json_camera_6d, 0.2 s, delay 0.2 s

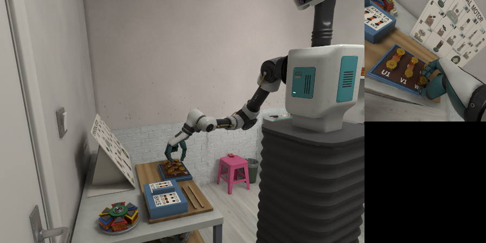R -27 182 1118, 3 97 24, -98 7 -16, 34, tips 15 22 124, 24 72 125, 6 72 125, -10 40 64, -22 39 59. Base. Camera 493, -3 -97 -23
{"arm": {"position": [-0.027, 0.182, 1.118], "rotation": [0.173, 0.229, -0.958, -0.985, 0.065, -0.162], "gripper": 0.034, "thumb": [0.015, 0.022, 0.124], "index": [0.024, 0.072, 0.125], "middle": [0.006, 0.072, 0.125], "ring": [-0.010, 0.040, 0.064], "little": [-0.022, 0.039, 0.059]}, "base": [0.000, 0.000, 0.000]}

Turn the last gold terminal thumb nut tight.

{"arm": {"position": [-0.026, 0.182, 1.118], "rotation": [0.781, 0.121, -0.612, -0.624, 0.188, -0.759], "gripper": 0.035, "thumb": [0.015, 0.022, 0.124], "index": [0.024, 0.072, 0.125], "middle": [0.006, 0.072, 0.125], "ring": [-0.010, 0.040, 0.066], "little": [-0.021, 0.039, 0.060]}, "base": [0.000, 0.000, 0.000]}
